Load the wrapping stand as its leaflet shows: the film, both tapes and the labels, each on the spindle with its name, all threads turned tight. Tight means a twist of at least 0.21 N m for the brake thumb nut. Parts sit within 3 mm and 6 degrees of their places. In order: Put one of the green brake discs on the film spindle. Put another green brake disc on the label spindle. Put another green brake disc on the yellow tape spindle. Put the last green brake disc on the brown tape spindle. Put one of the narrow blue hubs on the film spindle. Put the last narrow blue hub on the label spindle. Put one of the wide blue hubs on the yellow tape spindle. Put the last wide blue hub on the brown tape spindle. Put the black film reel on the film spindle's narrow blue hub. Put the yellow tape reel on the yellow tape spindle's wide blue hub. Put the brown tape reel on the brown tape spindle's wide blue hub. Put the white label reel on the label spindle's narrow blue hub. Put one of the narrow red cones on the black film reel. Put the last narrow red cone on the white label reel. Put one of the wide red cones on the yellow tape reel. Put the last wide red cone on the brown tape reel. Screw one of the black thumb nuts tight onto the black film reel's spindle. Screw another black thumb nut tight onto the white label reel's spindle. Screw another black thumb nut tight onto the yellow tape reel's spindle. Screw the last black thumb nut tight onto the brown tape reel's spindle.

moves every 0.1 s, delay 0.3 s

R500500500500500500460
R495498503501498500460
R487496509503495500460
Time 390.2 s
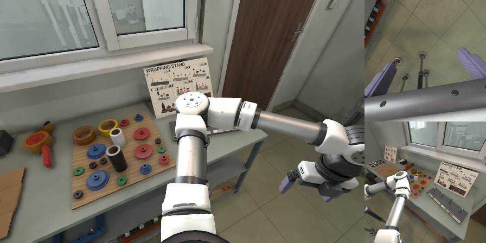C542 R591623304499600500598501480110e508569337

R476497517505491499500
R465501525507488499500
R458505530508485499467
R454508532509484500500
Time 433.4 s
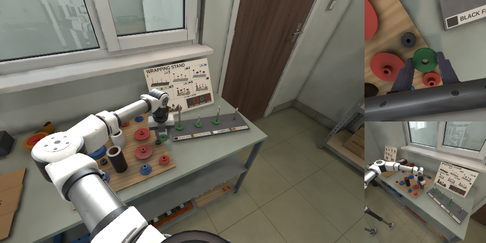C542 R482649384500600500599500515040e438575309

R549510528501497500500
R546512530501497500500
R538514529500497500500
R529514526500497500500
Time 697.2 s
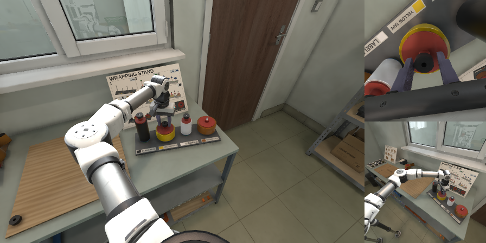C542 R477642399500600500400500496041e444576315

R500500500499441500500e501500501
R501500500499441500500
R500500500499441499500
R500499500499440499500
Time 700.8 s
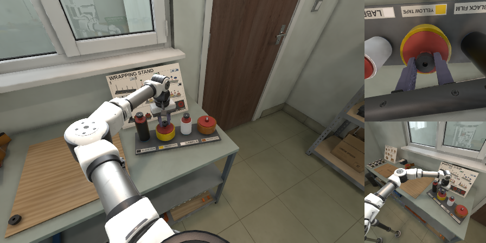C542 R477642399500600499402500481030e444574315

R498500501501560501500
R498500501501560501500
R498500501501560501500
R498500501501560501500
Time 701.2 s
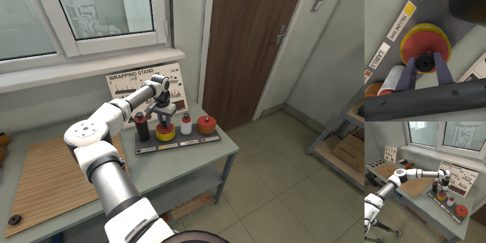C542 R477642399500600500419501559030e444575315

R498500501502560501500
R498500501502560501500
R498500501502560501500
R498500501501560501500
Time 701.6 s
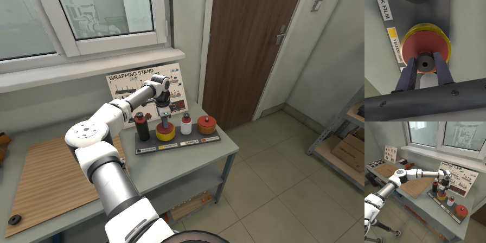C542 R478642399500600499489501599030e444576315

R498500501502560501500
R498500501502560501500
R498500501502560501500
R498500501501560500500
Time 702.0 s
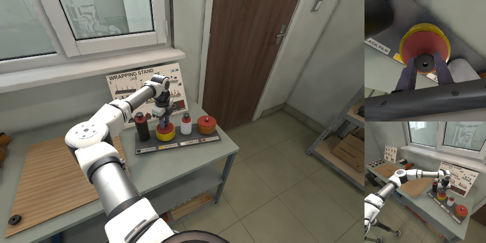C542 R477642399500600499565500576030e444576315

R498500501501560500500
R498500501501547500500
R498500501501525501500
R498500501501508501500
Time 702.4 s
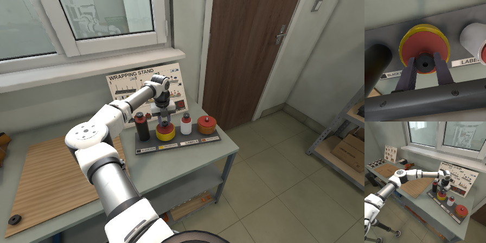C542 R477642399501600499600499504030e444577315

hold
hold
R498500501501500500511
hold
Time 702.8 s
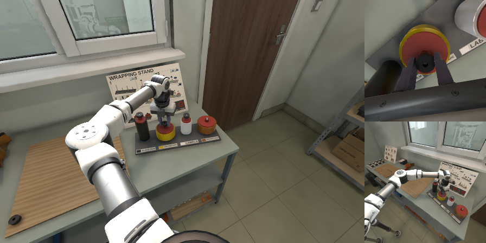C542 R477642399500600500598500481030e444577315

hold
hold
R499500500
hold
R500500500500496500500
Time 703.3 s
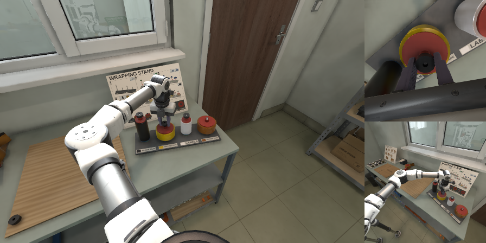C542 R477642399500600500598500481041e444577315

R500500500499477500500
R500500500499456500500e501502501
R500500500499443499500
R500500500499441499500
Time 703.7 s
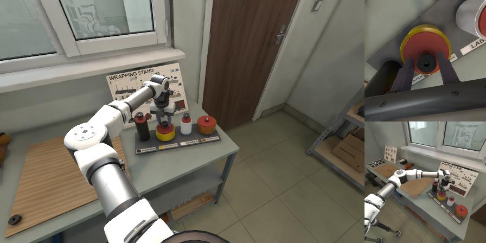C542 R477642399500600500599500485041e444577315

R500499500499441499500
R501500500499441500500
R500500500499440500500
R500500500499440500500
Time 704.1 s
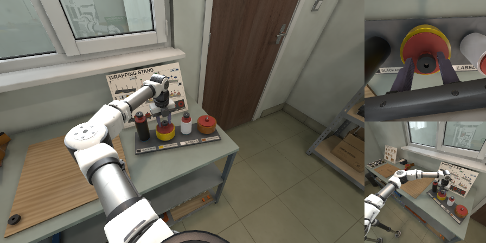C542 R477641399500600500582500558041e444576315

R500500500500440500500
R500500500500441499500e499501500
R500500500500441499500
R500500500499440499500
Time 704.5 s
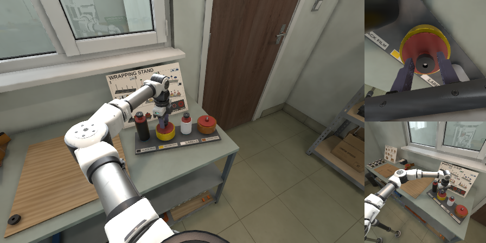C542 R477641399500600500513501599041e444575315

R500500500499440500500
R500500500499441500500
R500500500500441499500
R500500500500440499500
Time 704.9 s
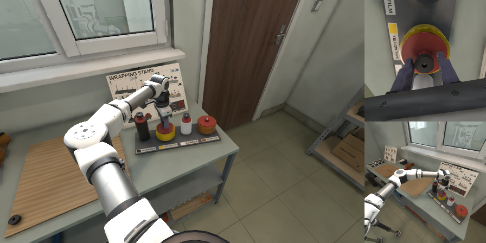C542 R477642399500600500436500577041e444576315

R500500500499440499500e500500500
R500500500499441500500
R500500500499441500500
R500499500499441500500
